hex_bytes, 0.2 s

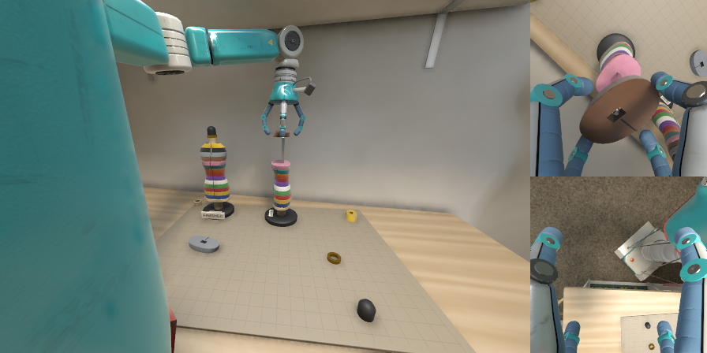R 320 -176 -142, -12 94 -33, -63 19 75, 126, tips 0 -73 123, 72 0 123, 0 72 123, -72 0 123. L 51 38 540, -2 100 0, -9 -1 -100, 82, tips 0 48 123, 41 0 123, 0 -47 123, -41 0 123. Base. Head 56 18. Camera 334, 0 31 95, 100 0 0

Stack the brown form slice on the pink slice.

8008008008008008000008008008008008008008008008008008008008057F784F800800800783800800800800800800800800800800800800800800800800800
